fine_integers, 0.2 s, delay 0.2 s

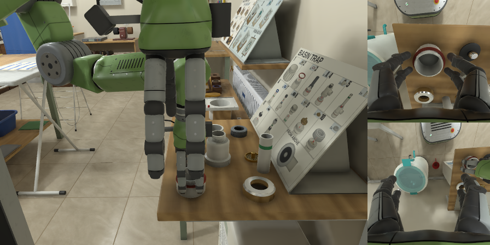R 364 -187 264, 0 0 -100, 14 99 0, 126, tips 18 -74 147, 18 74 147, -18 74 147, -18 -74 147. L 396 39 38, 1 0 -100, 11 99 0, 72, tips 18 44 146, 18 -44 147, -18 -44 146, -18 44 146. Base. Camera 348 -464 394, 6 91 -40, 100 -8 -3
36379,-18703,26428,-2146,-31339,17,12610,1842,-7383,14668,1842,7366,14673,-1842,7366,14673,-1842,-7365,14673,39595,3935,3810,1699,31261,28,7226,1816,4435,14642,1842,-4391,14659,-1842,-4412,14648,-1842,4356,14644,0,0,0

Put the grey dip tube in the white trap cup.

36380,-18723,26425,-2146,-31339,22,12610,1842,-7381,14669,1842,7362,14675,-1842,7362,14675,-1842,-7362,14675,39602,4293,5422,1698,31262,28,6847,1816,4133,14643,1842,-4133,14659,-1842,-4147,14645,-1842,4083,14642,13,-14,-1
